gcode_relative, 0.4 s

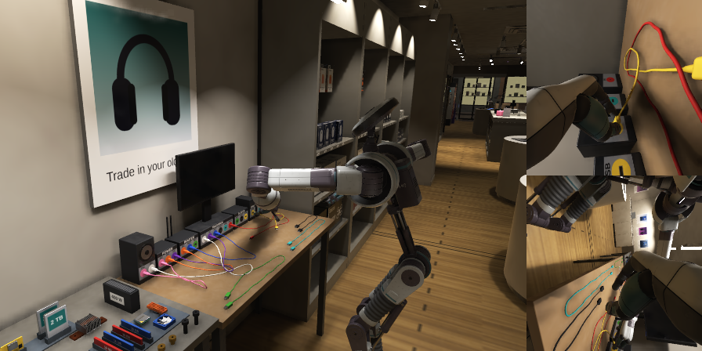R 417 -341 138, 61 44 -66, -50 86 12, 16, tips 21 33 153, 23 84 155, 9 54 92. L 811 -129 58, 82 -6 -57, -4 99 -16, 3, tips 19 -40 153, 25 -72 155, 9 -56 78. Base. Camera -318 1760 835, 49 -84 -24, -86 -50 1

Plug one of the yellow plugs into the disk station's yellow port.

T1 G91 G1 X0.0 Y0.0 Z0.0 A0.0 B0.0 C0.0 S16.1
T2 G91 G1 X3.0 Y-0.1 Z0.1 A0.0 B0.0 C0.0 S0.0
